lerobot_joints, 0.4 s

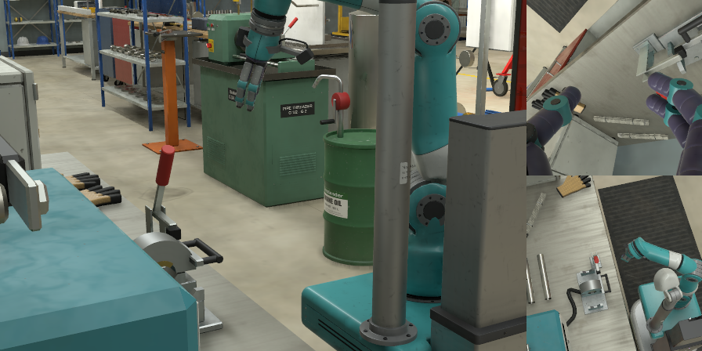R joints -61 -5 81 -50 109 -116, 260 242 1219, 34 8 -94, -73 65 -21, 50, tips 0 -33 122, 10 31 123, -10 31 123. Torso joints 525. Camera -982 846 1433, 86 -44 -25, -45 -89 -1
{"j1.pos": -61.3, "j2.pos": -4.8, "j3.pos": 81.3, "j4.pos": -50.0, "j5.pos": 108.7, "j6.pos": -115.8, "grip.pos": 47, "thumb_x.pos": 0.0, "thumb_y.pos": -33.0, "thumb_z.pos": 122.3, "index_x.pos": 9.7, "index_y.pos": 31.4, "index_z.pos": 123.1, "middle_x.pos": -9.7, "middle_y.pos": 31.4, "middle_z.pos": 123.1, "t1.pos": 525.1}

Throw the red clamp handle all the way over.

{"j1.pos": -67.8, "j2.pos": -1.2, "j3.pos": 84.0, "j4.pos": -47.1, "j5.pos": 93.9, "j6.pos": -116.3, "grip.pos": 47, "thumb_x.pos": 0.0, "thumb_y.pos": -32.7, "thumb_z.pos": 122.3, "index_x.pos": 9.7, "index_y.pos": 32.0, "index_z.pos": 123.1, "middle_x.pos": -9.7, "middle_y.pos": 32.0, "middle_z.pos": 123.1, "t1.pos": 525.1}
